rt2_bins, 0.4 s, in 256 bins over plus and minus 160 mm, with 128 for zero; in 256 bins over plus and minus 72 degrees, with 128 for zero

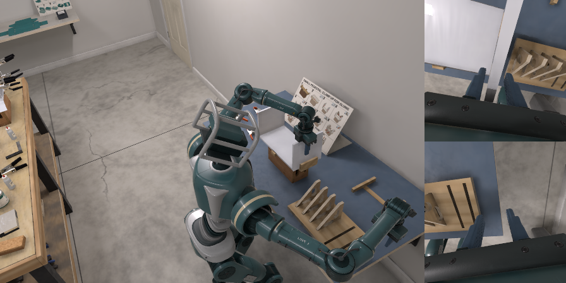R 467 -452 959, 0 7 -100, 10 -99 -7, 40. L 472 42 1047, 0 0 -100, -1 -100 0, 34. Base. Camera -325 -876 2163, 27 71 -65, 89 -44 -12

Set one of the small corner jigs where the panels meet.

0 128 127 121 123 128 129 161 128 128 153 128 128 128 175 128 128 128
